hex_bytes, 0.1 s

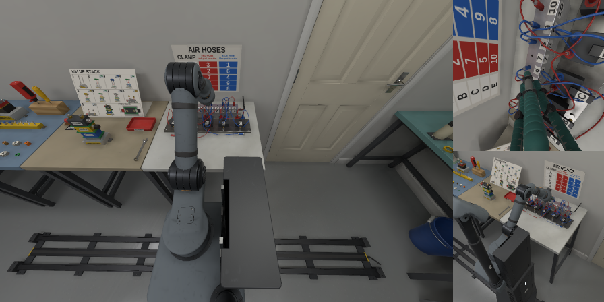R -111 557 830, 0 72 70, 79 42 -43, 21. Base. Head -89 52. Camera 1548, 0 79 62, 100 0 0

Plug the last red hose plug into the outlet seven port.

7C37E47A97BB79C8B6D53800800800800800
